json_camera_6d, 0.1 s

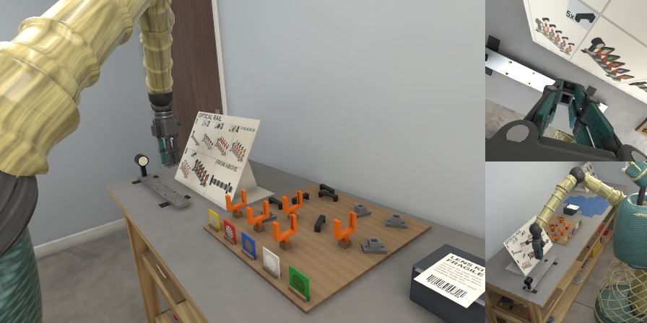R -265 -11 1103, 8 96 28, 72 14 -68, 21. Base. Camera 1284, -8 -95 -30
{"arm": {"position": [-0.265, -0.011, 1.103], "rotation": [0.684, -0.255, 0.683, 0.725, 0.138, -0.675], "gripper": 0.021}, "base": [0.000, 0.000, 0.000]}

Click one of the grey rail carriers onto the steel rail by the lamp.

{"arm": {"position": [-0.303, -0.007, 1.141], "rotation": [0.715, -0.256, 0.651, 0.695, 0.155, -0.702], "gripper": 0.001}, "base": [0.000, 0.000, 0.000]}
